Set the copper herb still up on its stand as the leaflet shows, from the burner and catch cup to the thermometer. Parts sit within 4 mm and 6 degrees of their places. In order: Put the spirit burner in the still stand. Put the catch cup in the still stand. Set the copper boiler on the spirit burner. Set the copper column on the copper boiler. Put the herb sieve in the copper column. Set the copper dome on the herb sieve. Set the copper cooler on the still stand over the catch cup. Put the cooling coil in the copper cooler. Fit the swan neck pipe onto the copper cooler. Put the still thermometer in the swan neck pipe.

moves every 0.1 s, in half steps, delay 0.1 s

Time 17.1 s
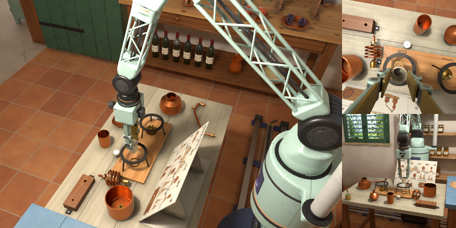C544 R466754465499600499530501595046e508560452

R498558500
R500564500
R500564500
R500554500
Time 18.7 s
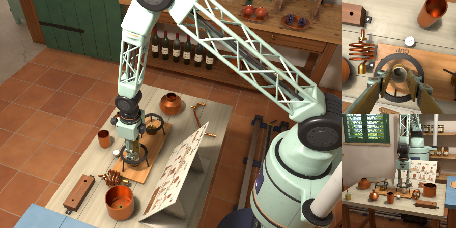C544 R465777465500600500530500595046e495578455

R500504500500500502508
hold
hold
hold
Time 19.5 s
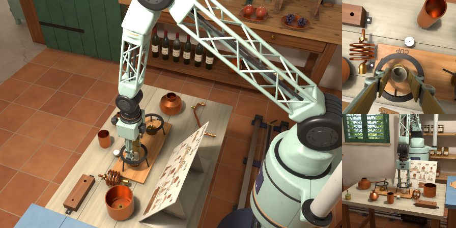C544 R466775465499600500530500595055e496578455

R498456500
R500460502502500500500
R505460510502502502500
R521468540501508506500
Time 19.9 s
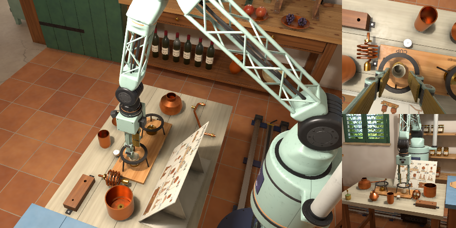C544 R466766465498600501530500595055e501570454

R538476573503514508514
R548482592503518510500
R548490594503518510500
R550492595505518508500
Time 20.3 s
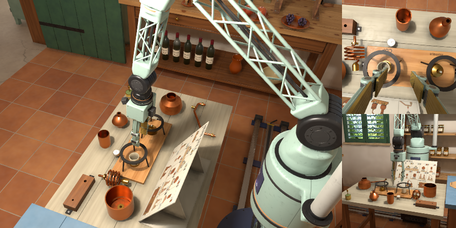C544 R474761480491600503540501592069e509563463

R550492595507518509500
R552494595507518509500
R554494599505518508509
R554496601505518508500
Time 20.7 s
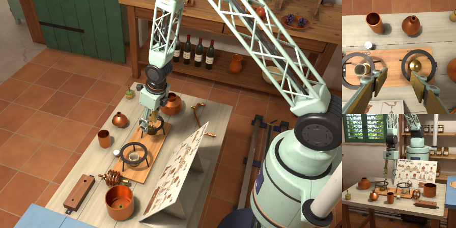C544 R484759500486599509552500585069e519561476

R554496601507520509500
R552494601509520509500
R552492599509518509500
R550494597509518507500
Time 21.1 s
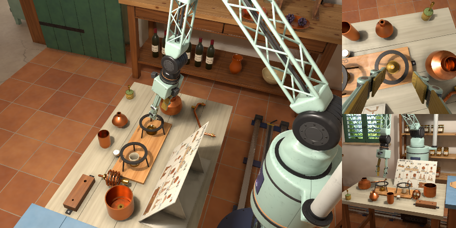C544 R495758521480597515563501577078e529560491

R550494597511518507509
R548496596511518507500
R550496599511518507500
R546500596511518507500
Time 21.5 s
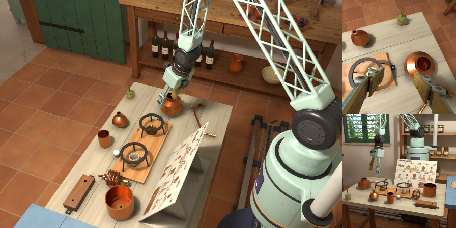C544 R505757541477595522572501569087e540561503

R542506590512516505500
R526516568512510505500
R508526543510506503500
R496526522
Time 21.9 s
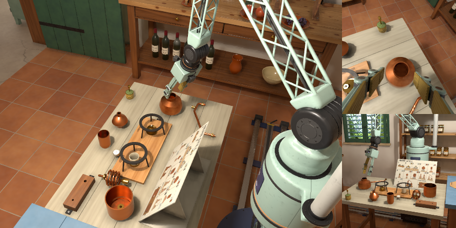C544 R513759558475592530578502562087e548564514

R495522512
R496512504
hold
hold
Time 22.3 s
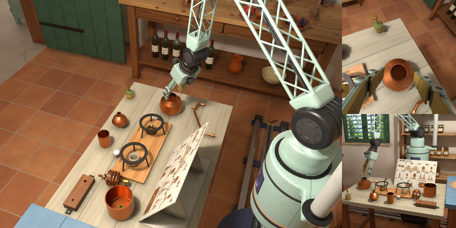C544 R512762560475592532579500562087e546569517

hold
R498508504
R496516506
R493526509
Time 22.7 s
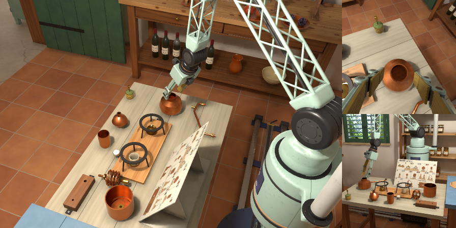C544 R512763560475591532579500562087e545569517

R493528509
R493526509
R495520508
R498510504
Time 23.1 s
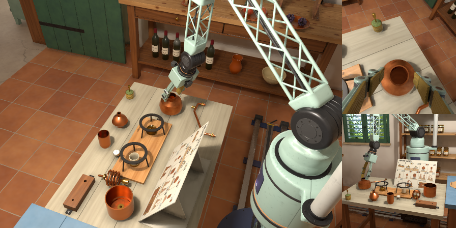C544 R510769562475591532579500562087e543574520

hold
hold
R500500500500500500460
R500502500500500500460
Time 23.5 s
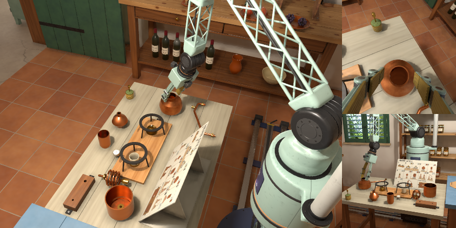C544 R510770563475591532579500562087e543576521

R500500500500500500460
R500500500500500500461
hold
hold
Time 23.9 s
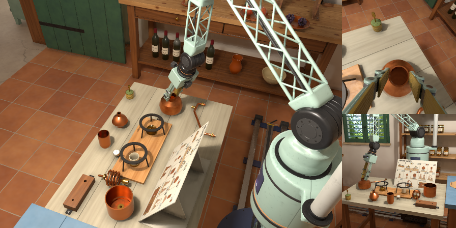C544 R510770563475591532579500562057e543576521

hold
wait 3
R500492500
R500480500
R500456500
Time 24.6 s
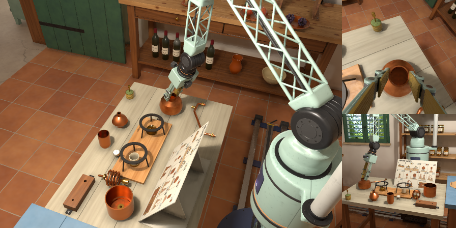C544 R510770563475592532579500562057e543576520

R500436500
R500410498
R497398492
R486400473500496500500
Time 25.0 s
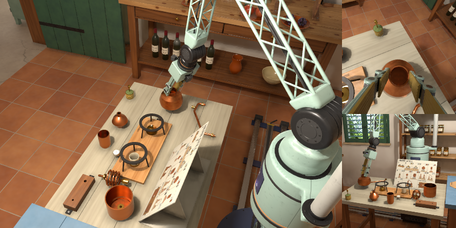C544 R510757563475591532579500562057e548565514

R472418451500492500500
R460444428500488500500
R453466414500486500500
R450486407500484502500
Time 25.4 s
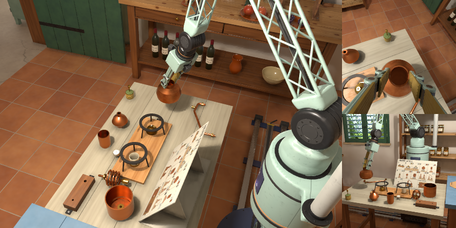C544 R505740553474592531576500565057e551550499

R448496405498482502500
R448500405498482502500
R448506405498482500500
R450510407498482500500
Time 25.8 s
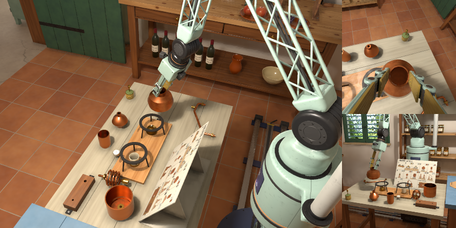C544 R494738533470591528568499574057e543547488

R455516416496484500500
R471526445498488502500
R484532475
R495530492
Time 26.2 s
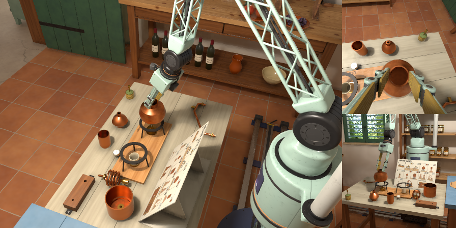C544 R485742517468591526560498580057e534550480

R500522498
R500510500498498500500
hold
hold
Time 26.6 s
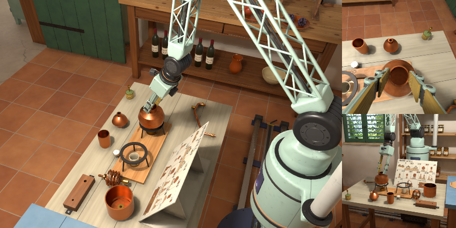C544 R485747516467591524559500581057e530554483

hold
R502498500
R502500500
R502504502
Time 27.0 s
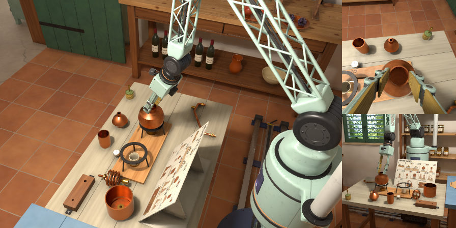C544 R485747516467592523558500581057e530554483

R500506502
R500506500
R500506498
R502506500
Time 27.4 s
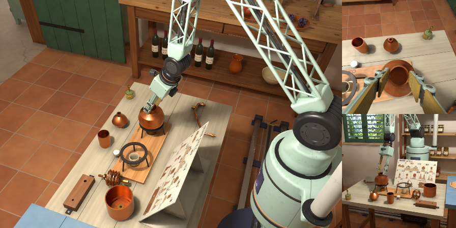C544 R485749516467592523558500581057e530555484

R500506500
R500506500
R500504500
R500506500500500500519
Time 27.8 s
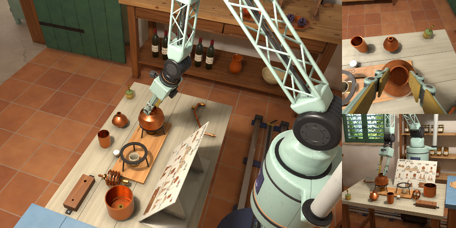C544 R485751516467592523558500581057e528557485

hold
hold
hold
hold
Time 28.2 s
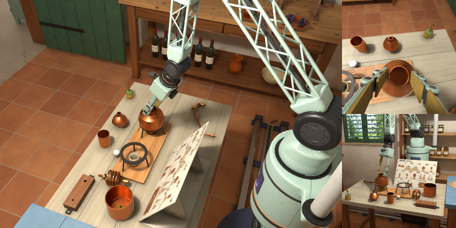C544 R485752516467591523558500581074e528558485

hold
hold
hold
R506484497
R511470493
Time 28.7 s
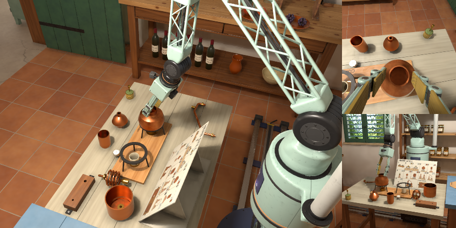C544 R485752516467592523558500581076e528558485

R513466491
R509472493
R511458493
R507442489
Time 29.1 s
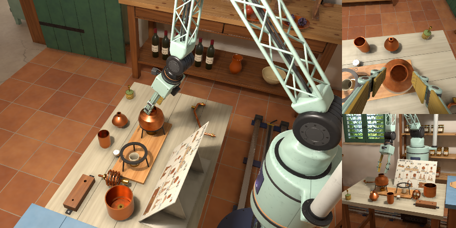C544 R487745514467591524558500581076e532552482

R480452476500496500500
R443480465500490500510
R419510461500488500500
R413528462500488500500
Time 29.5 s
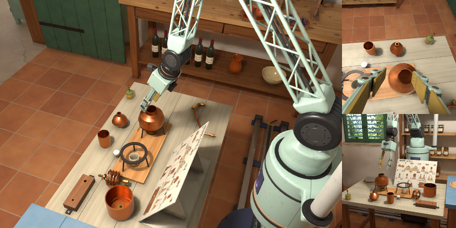C544 R480737509466591522555500584076e536545474

R409542464500488502500
R411546466500488502500
R414548469502488504500
R414548469500488504500
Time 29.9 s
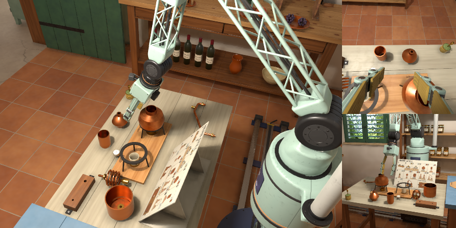C544 R461745501465592520548499588086e523553469

R414550469500488504500
R414550469500490504500
R416552471500490504500
R424552475500492504500
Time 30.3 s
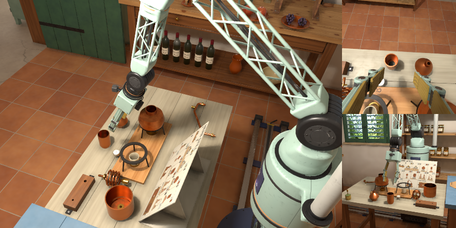C544 R443756494463591517541499591086e510565466

R445548487502494504500
R464540495
R482530502
R492522503
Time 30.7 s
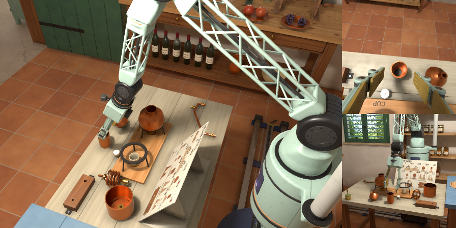C544 R432765492462591516538499593086e500576464

R496510504
hold
hold
hold
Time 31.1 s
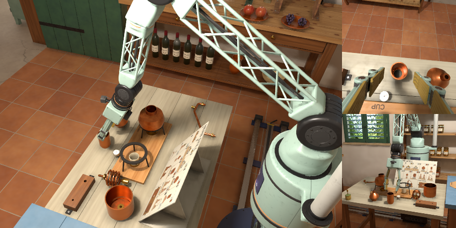C544 R431767492461591516537499593086e499578465

R494514501
R490528505
R483538507
R483538507
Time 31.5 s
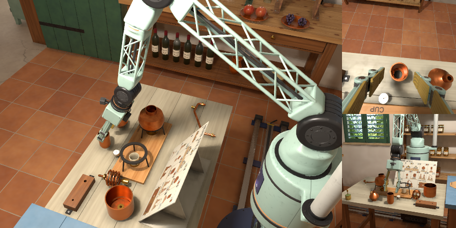C544 R430771493461591516537499593086e497581465

R486534505
R488528505500500502500
R494514503
hold
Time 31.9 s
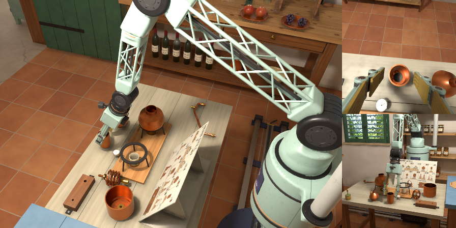C544 R427778494461591516537500593086e493588467

hold
R500498500500500500460
R500500500500500500460
R500500500500500500460
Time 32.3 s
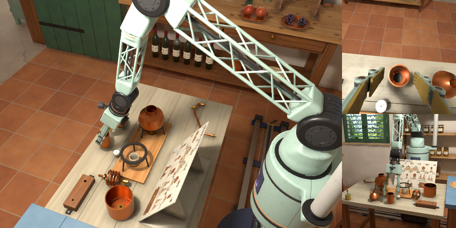C544 R427778494461591516537500593086e493589467

R500498500500500500463
hold
R500500500
hold
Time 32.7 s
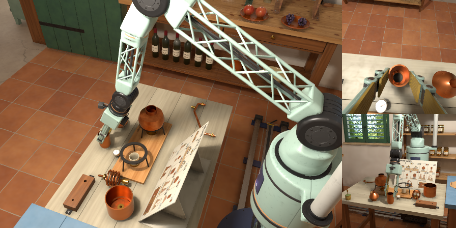C544 R427778494461591516537500593057e493589467

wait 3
R500492500
R500480500
R500456500
R500434500
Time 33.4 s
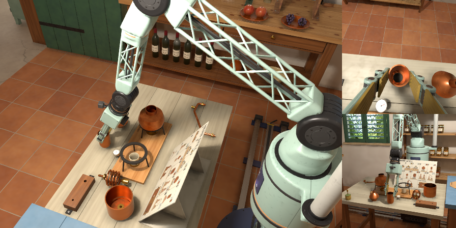C544 R427776494460590516537500593057e494587467

R504412500
R510400503
R527400510500502500500
R547408518500506500500
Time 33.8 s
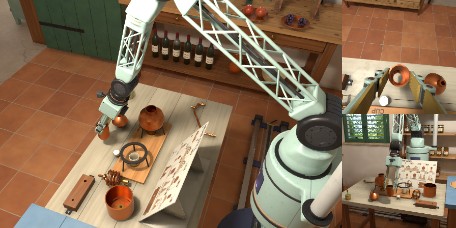C544 R428759494460590516537500593057e502573464

R566422524498508500500
R580434529498508498500
R587448536500508498500
R593456536500510498500
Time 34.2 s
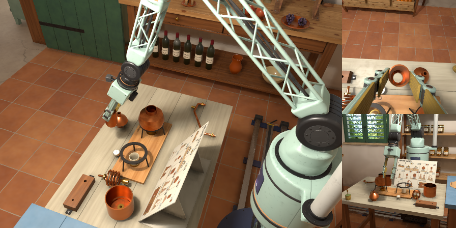C544 R441742499460590518542501591057e516557464

R597460538500512498500
R597464538500512496500
R597468538500514496500
R599470541500514496500
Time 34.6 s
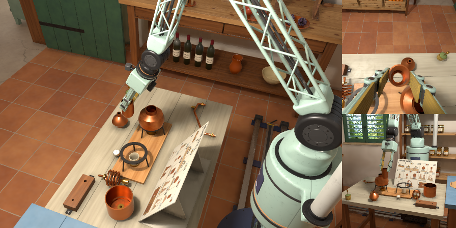C544 R461733506461590521548501587057e530547468

R597472538500514498500
R589480536500514496500
R562502525500510496500
R535522515
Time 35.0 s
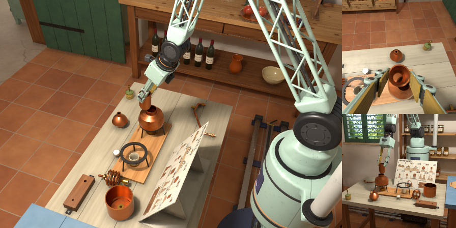C544 R480727514463590524557501582057e543539472

R511530509
R504524502
hold
hold
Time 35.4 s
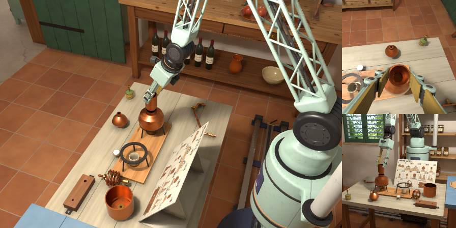C544 R485732516465591524558500581057e541542476

R500500498
hold
R500500500
hold
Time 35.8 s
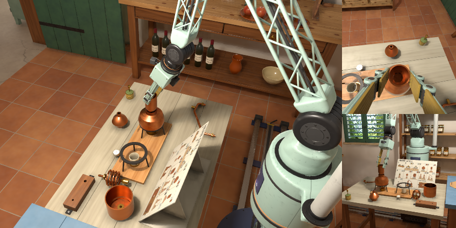C544 R485733516466591525558500581057e540542476

hold
R500498500
hold
hold
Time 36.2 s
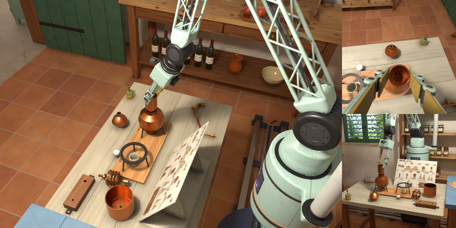C544 R485732516466591525558500581057e541542476

hold
hold
R500500500
R500502500
R500506500
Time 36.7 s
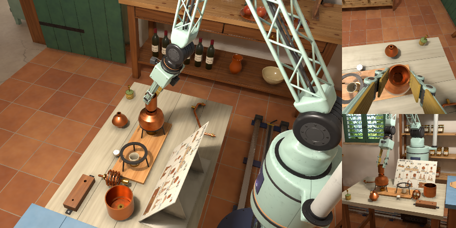C544 R485732516466591525558500581057e541542476

R500508500
R500508500
R502508500
R502508500
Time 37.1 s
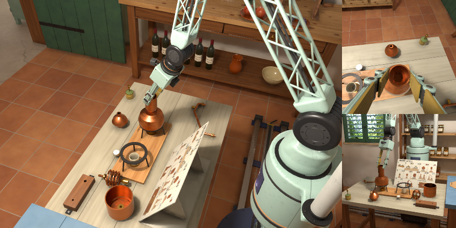C544 R485734516465591525558500581057e540543476

R500508500
R500508500
R500508500
R500508500
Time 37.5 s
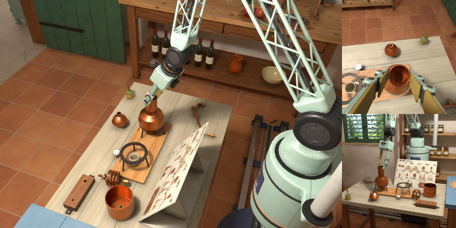C544 R485736516465591525558500581057e538545478

R500504500
R500504500500502500519
hold
R500500498500500500500
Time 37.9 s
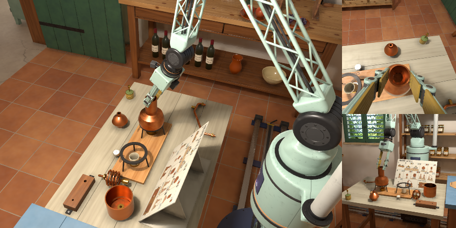C544 R485737516466591525559500581057e537546478

hold
R500500500
hold
hold
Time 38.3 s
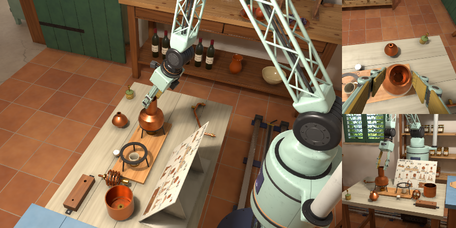C544 R485737516466591525559500581076e537546478

hold
hold
hold
R500502500
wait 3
